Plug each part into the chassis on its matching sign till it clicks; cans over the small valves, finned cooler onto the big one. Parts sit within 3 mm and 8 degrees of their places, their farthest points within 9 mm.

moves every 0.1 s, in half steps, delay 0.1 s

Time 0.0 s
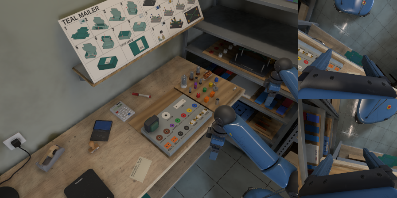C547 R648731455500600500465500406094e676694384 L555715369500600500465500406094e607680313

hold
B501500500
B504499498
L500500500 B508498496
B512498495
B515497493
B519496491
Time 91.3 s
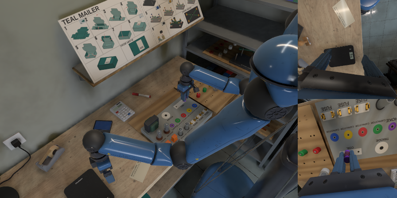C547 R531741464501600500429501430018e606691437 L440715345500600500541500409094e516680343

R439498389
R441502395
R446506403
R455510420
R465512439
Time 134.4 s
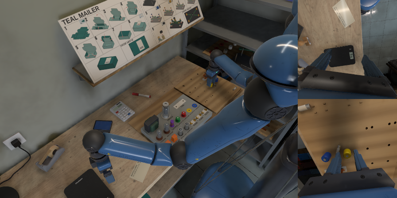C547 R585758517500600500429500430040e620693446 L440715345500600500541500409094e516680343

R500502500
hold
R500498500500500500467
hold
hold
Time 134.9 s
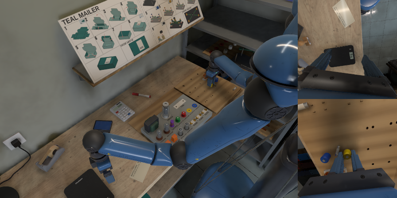C547 R585759517500600500429500430024e620693446 L440715345500600500541500409094e516680343

hold
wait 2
R500488500
R498476496
R489468483
R475464464
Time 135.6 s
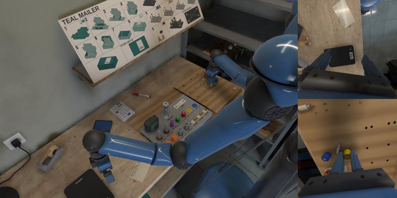C547 R585755517500600500429500430023e620693445 L440715345500600500541500409094e516680343

R457464440
R442468421
R435474412
R431478410
R431482408
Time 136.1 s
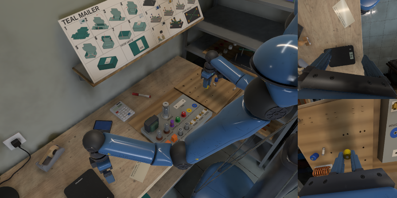C547 R570747498500600501429501430023e622694436 L440715345500600500541500409094e516680343

R431484408
R431488408
R431492408
R435496414
R442500421
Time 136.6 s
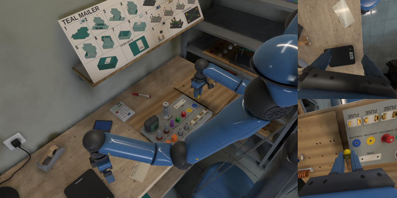C547 R551743473500600501429501430023e620694433 L440715345500600500541500409094e516680343

R453504436
R462510453
R476514472
R489512485
R497508494
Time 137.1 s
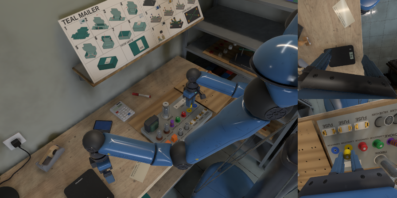C547 R541746459500600500429500430023e616694433 L440715345500600500541500409094e516680343

hold
hold
hold
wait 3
R502506502
R502514502
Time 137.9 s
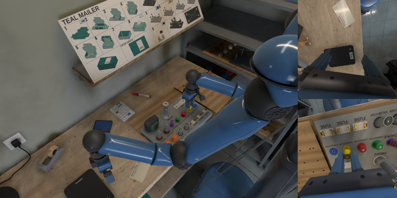C547 R541746459500600500429500430023e616694433 L440715345500600500541500409094e516680343

R500516500
R500514500
R500512500
R502514500
R502516500
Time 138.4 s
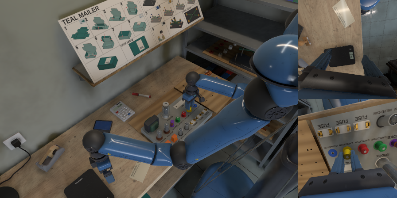C547 R541751459500600500429500430023e617694433 L440715345500600500541500409094e516680343

R500518500
R500520500
R500522500
R500518500
hold
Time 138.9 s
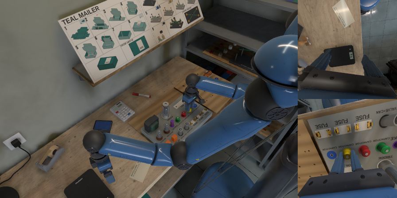C547 R541753459500600500429500430023e616694433 L440715345500600500541500409094e516680343

hold
R500508500500500498510
R500502500500500498512
R500500500
hold
R502498500
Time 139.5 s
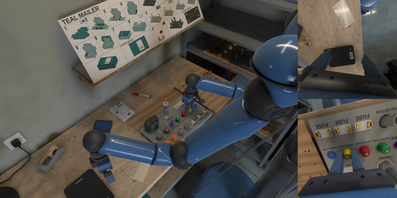C547 R541753459501600500429500430035e616694433 L439715345500600500541500409094e516680343

R502494500
R502484500
R502472502
R505462508
R514458519500500500505
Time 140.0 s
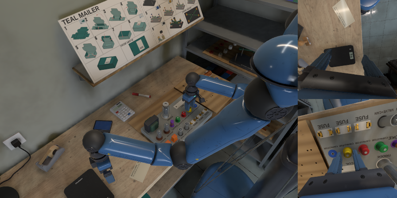C547 R541749459500600500429500430035e617694433 L440715345500600500541500409094e516680343

R537468543
R556480569
R571490588
R576498597
R578504599500500500500
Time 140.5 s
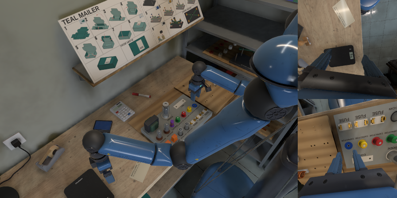C547 R555742476500600500429500430035e622694433 L440715345500600500541500409094e516680343

R578504599
R578506599
R578510601
R580512601
R578514599
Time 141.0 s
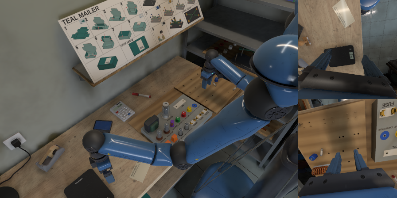C547 R577744503499600499429499430040e622694439 L440715345500600500541500409094e516680343

R574518595
R569520588
R556520573
R543522556
R527520534
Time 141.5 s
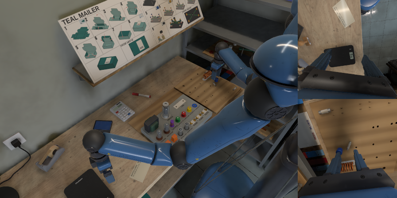C547 R595750526500600499429499430040e621691452 L440715345500600500541500409094e516680343

R513516517
R503508506
hold
hold
hold
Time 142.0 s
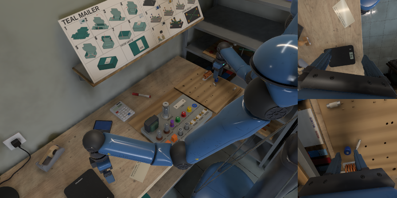C547 R598752530500600500429500430040e621691453 L440715345500600500541500409094e516680343

hold
R500508498
R500518498
R500524498
R500522500500500500493
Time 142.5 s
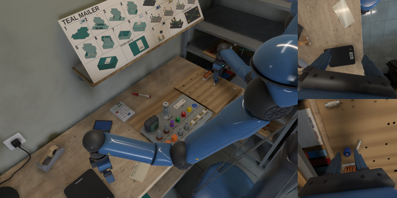C547 R597756529500600500429500430040e621691453 L440715345500600500541500409094e516680343

R500518500
R500514500
hold
hold
R500498500500500500467
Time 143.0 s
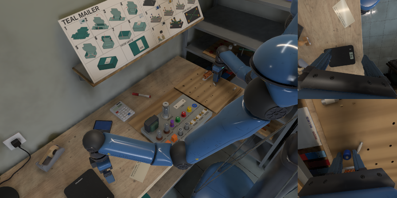C547 R597759529500600500429500430033e621691454 L440715345500600500541500409094e516680343

hold
hold
R502500500
hold
R500500500
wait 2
R500488500
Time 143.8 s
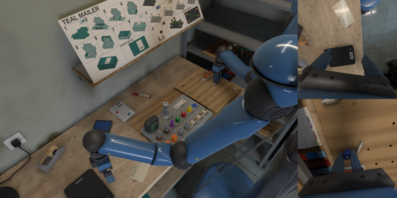C547 R598759529500600500429500430023e621691454 L440715345500600500541500409094e516680343

R498474496
R488466481
R471464461
R453466438
R439470419
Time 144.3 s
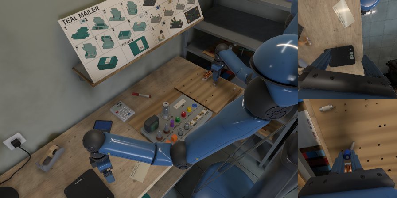C547 R591751521500600500429500430023e621692447 L440715345500600500541500409094e516680343

R431474408
R430478406
R430482406
R428484406
R428488406
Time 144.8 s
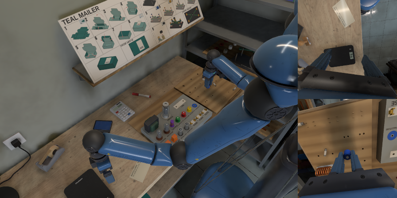C547 R572745496501600500429501430023e623694435 L440715345500600500541500409094e516680343

R428492406
R431494412
R439498419
R450506432
R460510448
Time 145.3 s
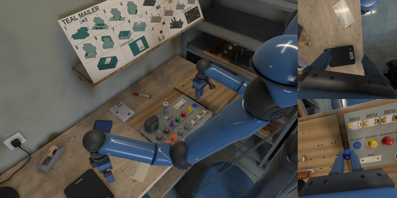C547 R554744473501600500429501430023e622694432 L440715345500600500541500409094e516680343

R475514468
R487514485
hold
hold
R500500500
hold
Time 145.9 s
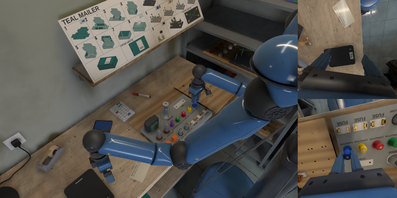C547 R551746468500600500429500430023e622694432 L440715345500600500541500409094e516680343

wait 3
R500506500
R500514500
R500516500
R500514500
R500514500
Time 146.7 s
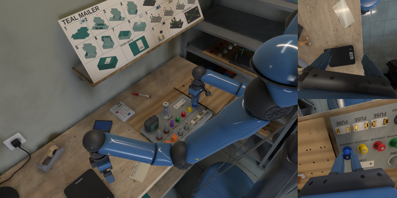C547 R551749468500600500429500430023e622694432 L440715345500600500541500409094e516680343

R500514500
R500514500
R500518500
R500520500
R500522500
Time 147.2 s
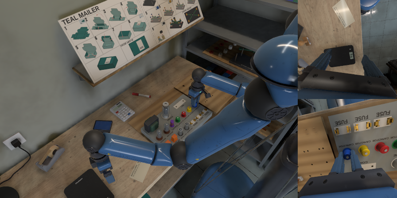C547 R551753468500600500429500430023e622694432 L440715345500600500541500409094e516680343

R500516500
hold
hold
R500508500500500500510
R500502500500500500512
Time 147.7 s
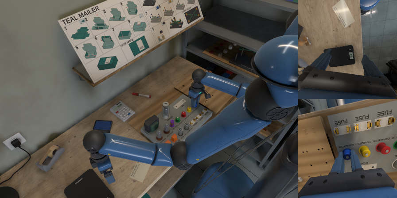C547 R551753468500600500429500430023e622694432 L440715345500600500541500409094e516680343

R500500500
hold
hold
R502496498
R502484500
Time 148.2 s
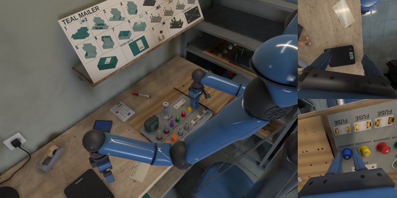C547 R551753468500600500429500430035e622694432 L440715345500600500541500409094e516680343

R501470506500498500500
R508458523500486500500
R518450544500474500516
R530456569500458500500
R540466592500444500500
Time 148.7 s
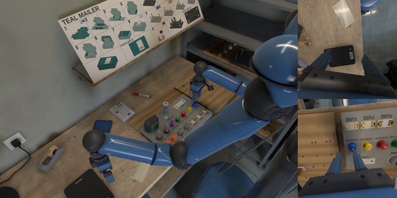C547 R555742478500600500444500417041e621694434 L439715345500600500541500409094e516680343

R549478604500438498500
R551486613500432498500
R551496615500430498500
R551504615502430500500
R551510615502430500500
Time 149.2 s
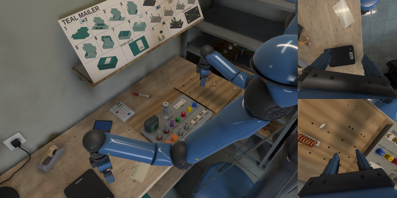C547 R568739508500600499505499400051e616692445 L440715345500600500541500409094e516680343

R551514613502432498500
R549518606502436500500
R544522596502442500500
R536524579502452498500
R525524558502464498500
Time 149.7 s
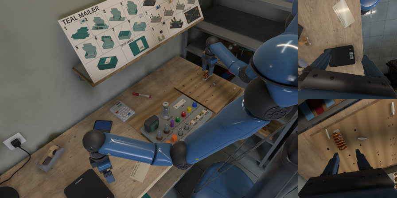C547 R581744535500600500558500419051e613687462 L440715345500600500541500409094e516680343

R515522535502478500500
R509516517502488500500
R503508506
R500502502
hold
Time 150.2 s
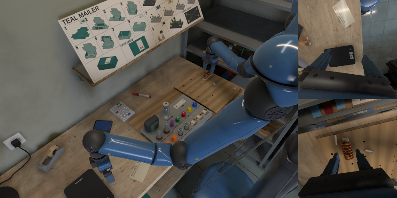C547 R583748540500600500567500426051e613685466 L440715345500600500541500409094e516680343

hold
hold
R500512500500498500500
R500524500500496500500
R500532500500496500500
R502536500500496500500
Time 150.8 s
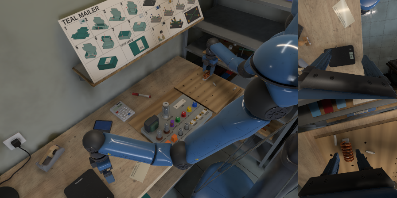C547 R583753540500600500569500428051e613685467 L440715345500600500541500409094e516680343

R502536500500496500500
R500534500500498500493
R500526498
R500516498
R500508500
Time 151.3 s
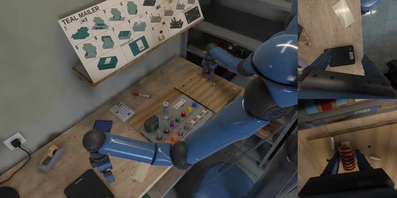C547 R583761540500600500570500429047e612684468 L440715345500600500541500409094e516680343

hold
hold
R500498500500500500460
R500498500500500500460
R500498500500500500490
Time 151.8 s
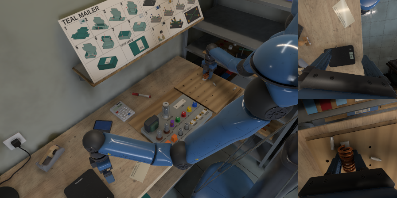C547 R583761540500600500570500429038e612684468 L440715345500600500541500409094e516680343

R500498500500500500490
R500498500500500500490
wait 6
R502498498
hold
hold
R500498500
hold
R500496500
R500486500
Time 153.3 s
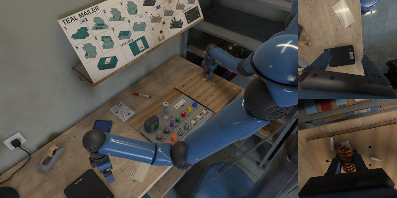C547 R583761540500600500570500429038e612684468 L440715345500600500541500409094e516680343

R498476496
R488470481
R471466463
R453466442
R438470423
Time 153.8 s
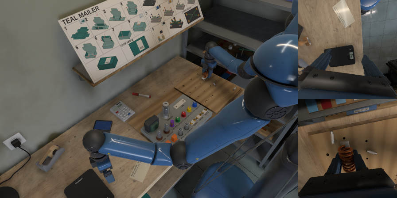C547 R579754535500600500570500429038e612687461 L440715345500600500541500409094e516680343

R431474414
R429478412
R427482412
R427484412
R427488412
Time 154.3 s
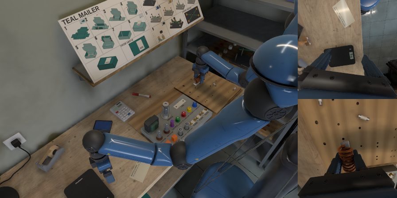C547 R559748511501600501570500429038e610690449 L440715345500600500541500409094e516680343

R427490412
R427490410
R427492410
R431498416
R440502427
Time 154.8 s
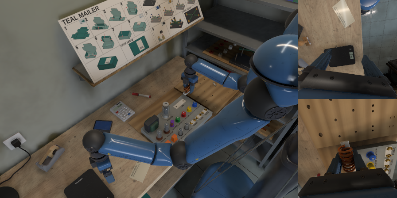C547 R539745486501600501570500429038e605691442 L440715345500600500541500409094e516680343

R451504440
R462508455
R476512472
R489512487
R496506496
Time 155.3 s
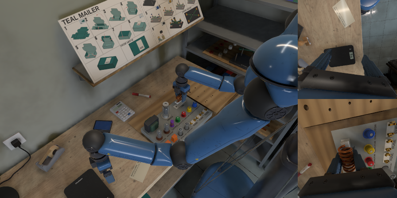C547 R528748473501600500570500429038e601690441 L439715345500600500541500409094e516680343

hold
hold
hold
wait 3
R500506500
R498514500
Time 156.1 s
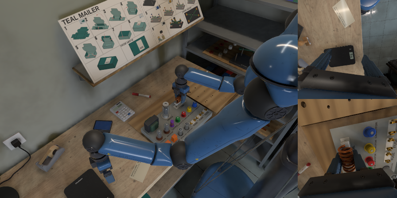C547 R528749473500600500570500429038e601690441 L440715345500600500541500409094e516680343

R498516500
R500516500
R502514500
R502512500
R500514500
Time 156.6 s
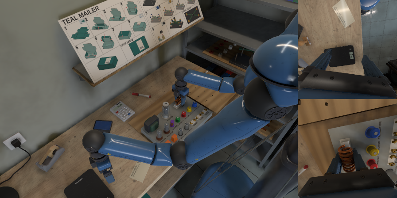C547 R528754473500600500570500429038e601689441 L440715345500600500541500409094e516680343

R500516500
R500520500
R500522500
R500528500
R500532500
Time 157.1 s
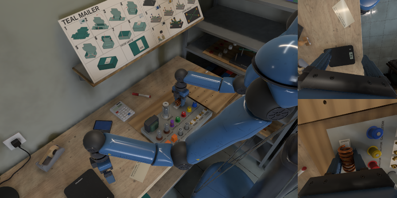C547 R528756473500600500570500429038e599689441 L440715345500600500541500409094e516680343

hold
hold
hold
hold
R502518500500500500510
R502504500500500500509
